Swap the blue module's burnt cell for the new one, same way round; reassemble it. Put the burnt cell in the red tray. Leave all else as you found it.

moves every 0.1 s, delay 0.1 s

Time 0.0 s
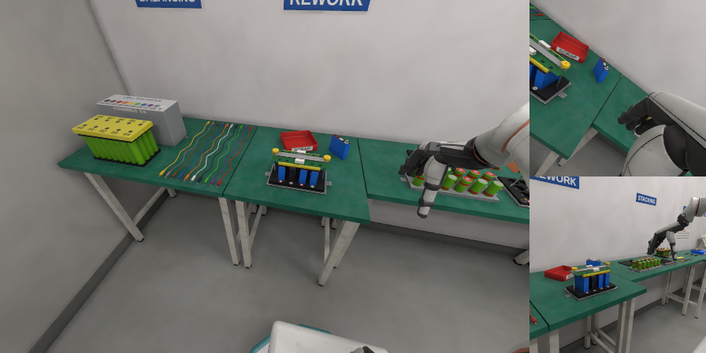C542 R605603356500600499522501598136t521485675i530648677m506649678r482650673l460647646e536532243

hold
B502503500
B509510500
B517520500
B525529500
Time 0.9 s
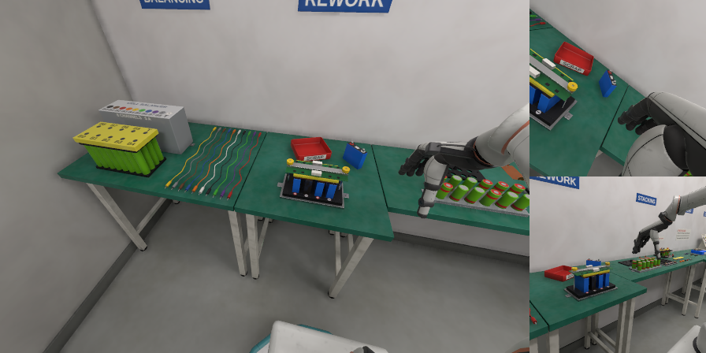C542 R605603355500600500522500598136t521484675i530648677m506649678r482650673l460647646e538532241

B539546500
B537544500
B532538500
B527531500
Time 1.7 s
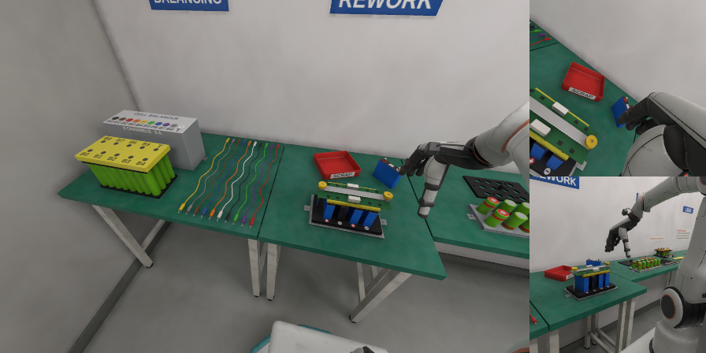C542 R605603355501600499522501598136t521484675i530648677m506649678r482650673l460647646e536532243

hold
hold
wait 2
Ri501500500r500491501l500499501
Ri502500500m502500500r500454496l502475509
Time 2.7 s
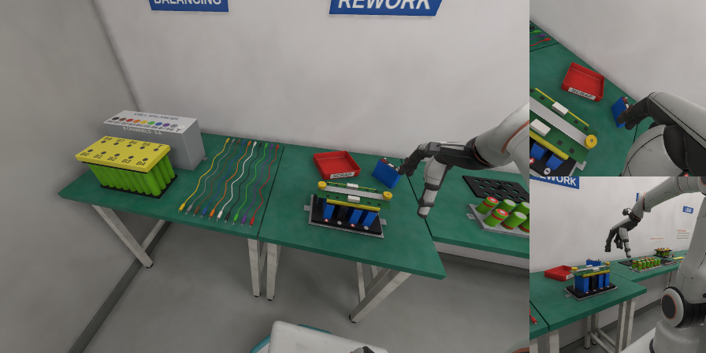C542 R605603355500600499522501598136t521484675i533648677m508649678r484564633l468573642e536532243

Rr501499492l500500475
Rr501500497l501500497
R500499500t500505501i501492501m500495500r501501494l501500497
R499497501t500510501i501487501m500489500l501501497
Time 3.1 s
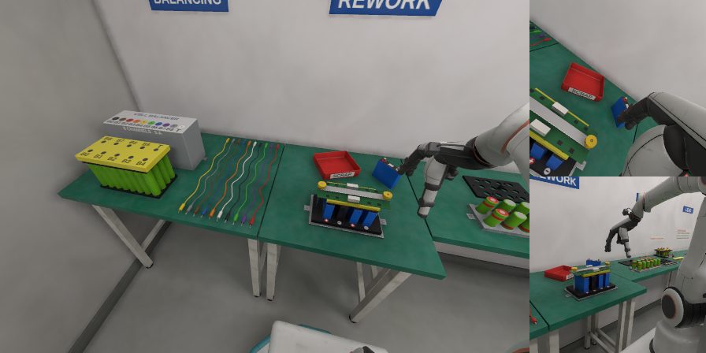C542 R605603355500600499522501598136t521484675i533648677m509649678r486557599l469554588e536532243

R498496502t500512501i500487500m500488500r500500497
R497497503t500513500i500489500m500488500
R496498505t500512500i500488500m500488500
R494499506t500512500i500488500m500488500
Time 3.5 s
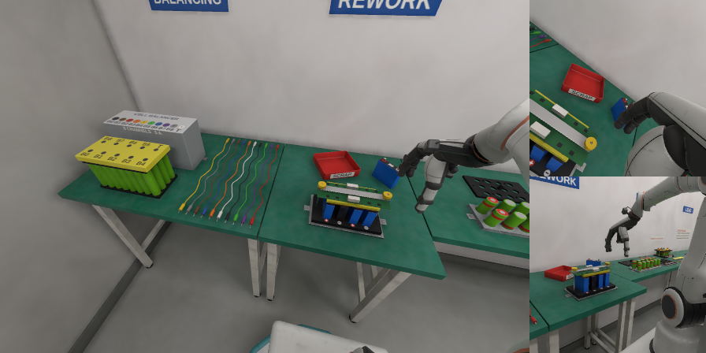C542 R604602356500600499522501598114t522498677i534632678m508636678r486557594l470555585e536532243

R493500507t500513500i500488500m501488500
R493501507t500512500i500488500m501488500
R493502508t500511500i500488500m500488500
R493503508501501500500t500510500i500488500m500488500
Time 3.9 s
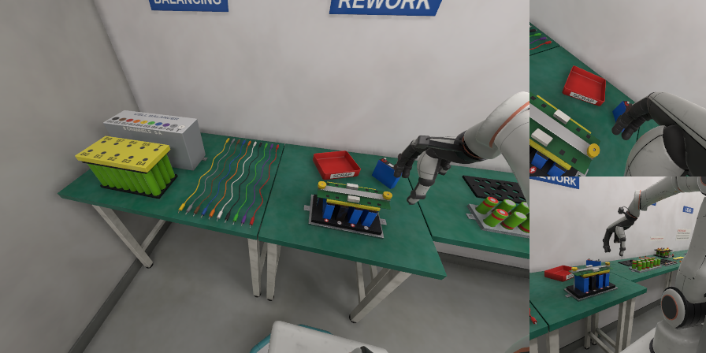C542 R601602359500600499522501598082t522514677i534616678m509619678r486557594l470555585e537532244

R493503508t500510500i500488500m500488500
R494503506t500509500i500488500m500488500
R495504505t500509500i500495500m500488500
R496504504t500510500i500496500m500495500
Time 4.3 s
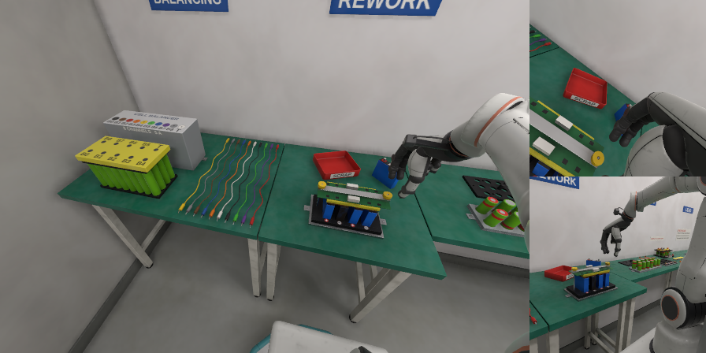C542 R598604363500600500523500597054t522527677i534600678m509604678r486557594l470555585e538532244

R498504503t500501500i500498500
R499504501t501513497i499490498m500492497r500500497l500500498
R499505500t500503500i500499500m500498500r499500500l500500499
R500504499t500510498i500496499m500496499r500500499l500500499
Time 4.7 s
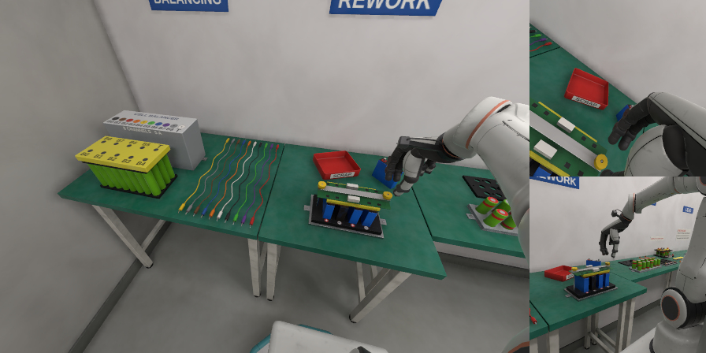C542 R597606364500600500523500597038t522535676i533594678m509596677r486557593l470555584e538532244

R500503499t499496501i501504501m500503501r500500502l500500501
Rt499497501m500502501r500500501
R500500500
hold
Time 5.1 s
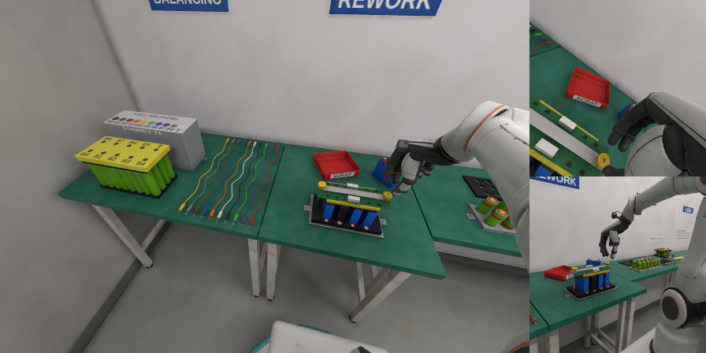C542 R597608364500600500523500597035t521538676i534594678m509595677r486557594l470555584e538532244

Ri500501500
hold
hold
R500499499
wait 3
R501507502
R502514504
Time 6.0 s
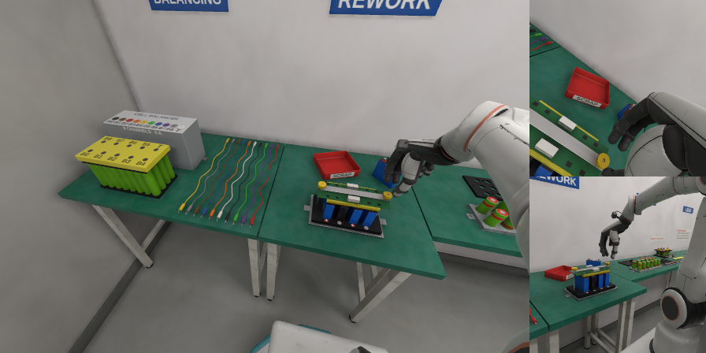C542 R597607364500600500523500597038t521537677i534596678m509596678r486557594l469555585e538532244

R502517504
R501515503
R500515501
R500515499500500499500
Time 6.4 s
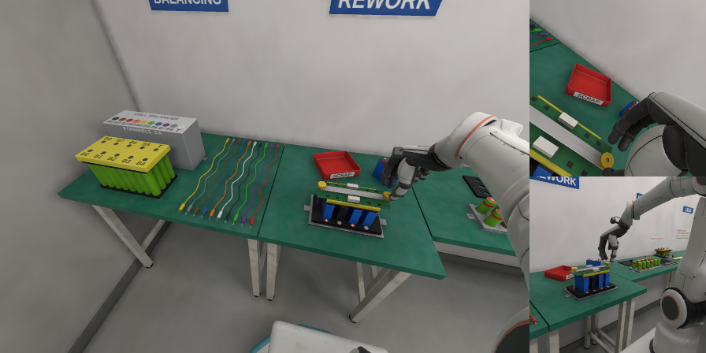C542 R598614366500600500523500597038t521537677i534596678m509596678r486557594l469555585e540531247

R500509499
R500502499500500500500
hold
hold
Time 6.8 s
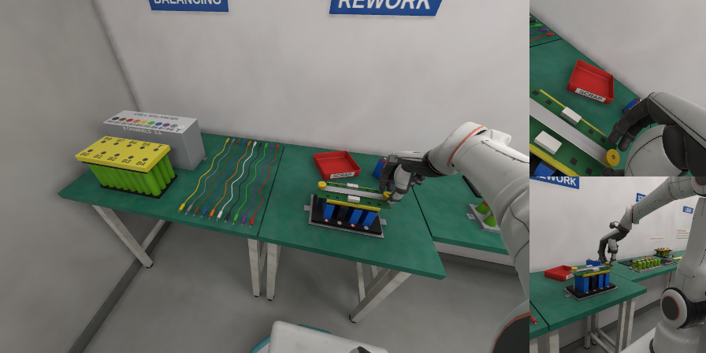C542 R598618366501600499523500597038t521537677i534596678m509596678r486557594l469555585e540531247

R509500489
R513500480
R491499488
R465499505i499496499
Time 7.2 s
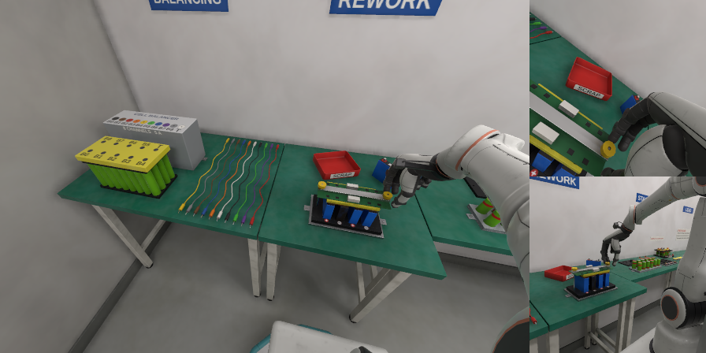C542 R601618362501600500523500597040t521537677i535600679m509596678r486557594l469555585e539532246

R472500523i499492499
R495501532
R526500519i500499500m500498499
R542499497i500501500
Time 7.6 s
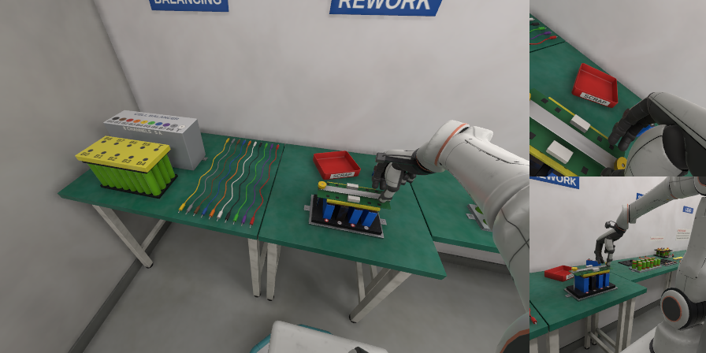C542 R593618370501600499523501597037t521537677i533595678m509596678r486557594l469555585e541531248

R530499476
R505499468t492509498
R473499481t499503499
R458499502t500501500
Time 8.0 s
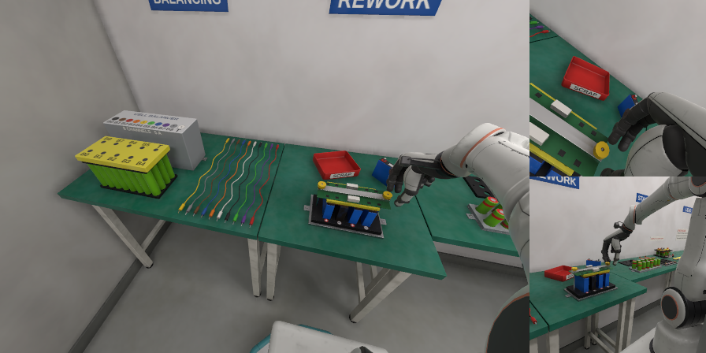C542 R602618363500600500523500597038t521537677i533596678m509596678r486557594l469555585e540531248

R470501522i500494499
R495501532
R526500520
R541499497
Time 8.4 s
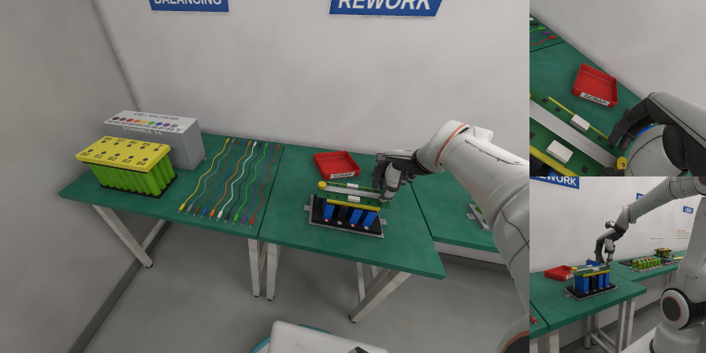C542 R593618370501600499523500597037t521538677i533596678m509596678r486557594l469555585e541531248

R531499475
R506499467t490509498
R473499481t498503499
R458499503t501500500
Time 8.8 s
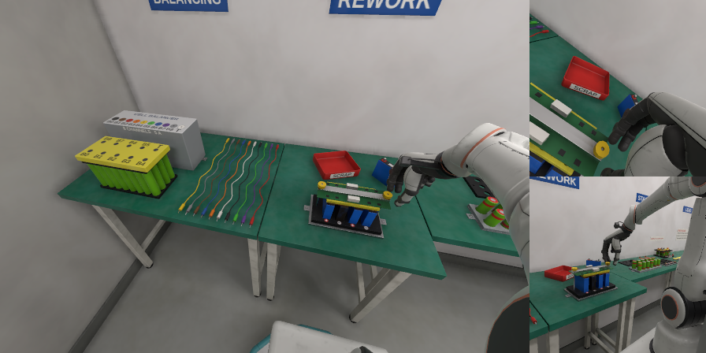C542 R602618362500600500523500597037t521537677i533596678m509596678r486557594l469555585e540531248

R470501523
R495501531
R526500519
R540499499500500501500
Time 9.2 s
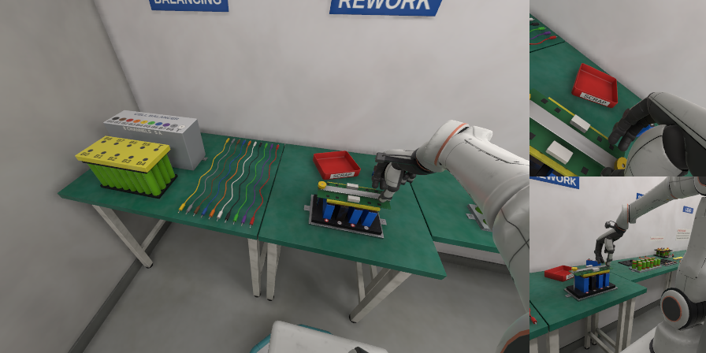C542 R593618370501600499523500597037t521537676i533596678m509596678r486557594l469555585e541531248

R521499487t495502500
R493499487t489510498
R484499491t496507499
R492499496t500502500
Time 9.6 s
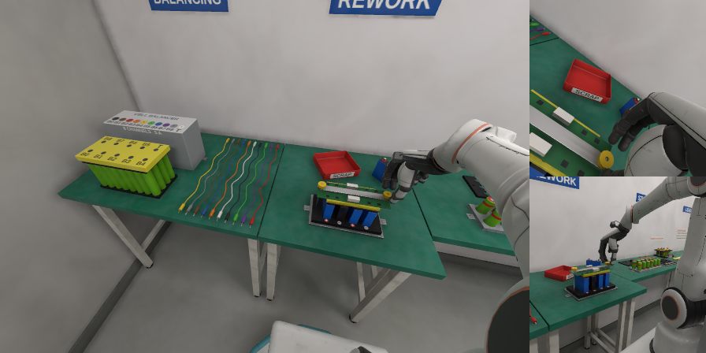C542 R599618367500600499523501597038t521536677i533596678m509596678r486557594l469555585e541531249

Rt502499500
hold
R502499498
R510499488
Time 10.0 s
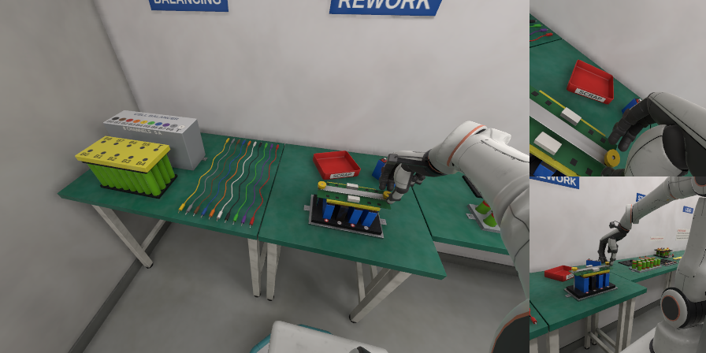C542 R598618366501600499523501597037t521537676i533596678m509596678r486557594l469555585e540531248

R513500480
R490500489
R465500505
R471501522i500493498
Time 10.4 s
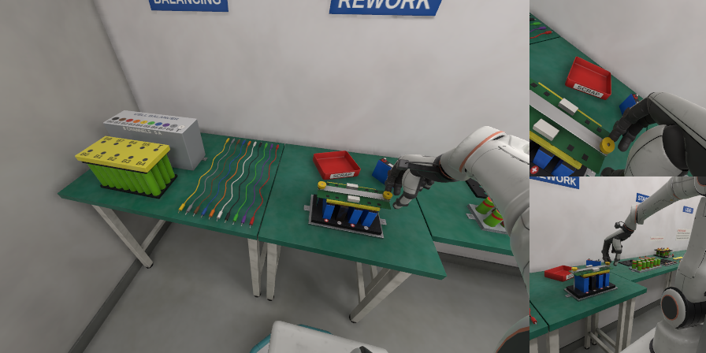C542 R599618362500600500523500597040t521537676i534602679m509596678r486557594l469555585e538532245

R496501531i500498499
R526500520
R541499498
R530498476i500501501
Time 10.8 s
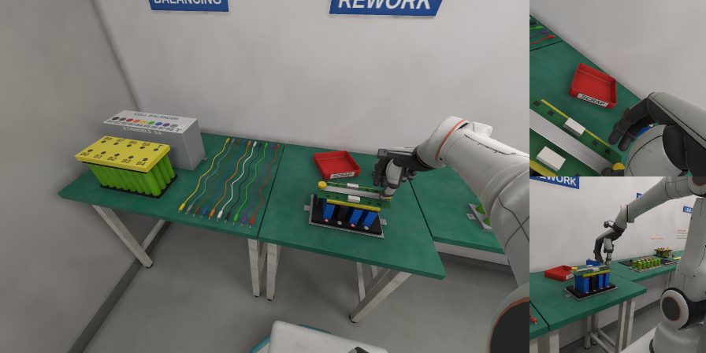C542 R596618371500600498523502597039t526535677i534595677m509596678r486557594l469555585e543531250

R505500468t490509499
R474500481t498503500
R458499502
R469500523t501499500i500493498
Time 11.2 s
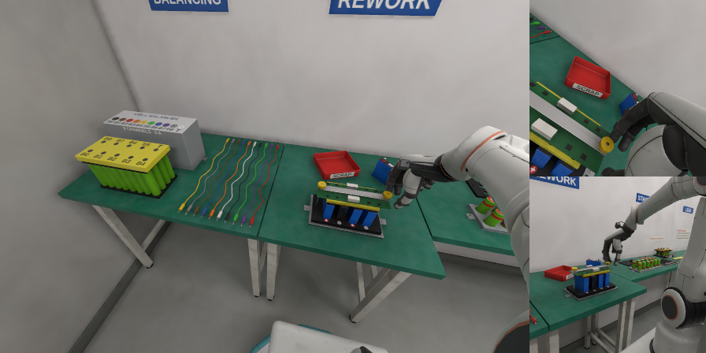C542 R599618362501600500523500597040t520538676i534602679m509596678r486557594l469555585e538532245

R495501532i500497499
R526500520m500498500
R542500497i500501500
R530499475
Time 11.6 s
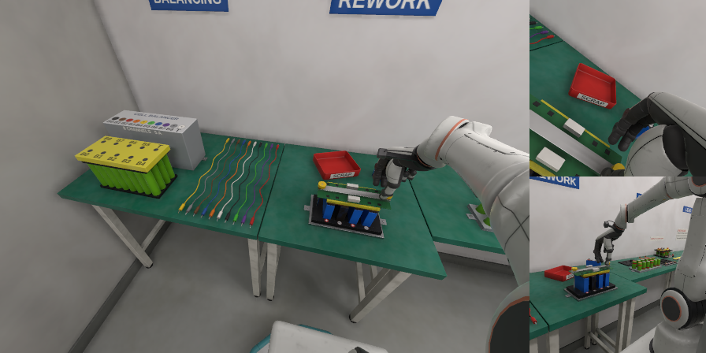C542 R596618371500600498523502597040t527534677i534595678m509596678r486557594l469555585e543531251

R506500467t490509499
R473499480t498503500
R458498503t500501500
R470500523i500493499
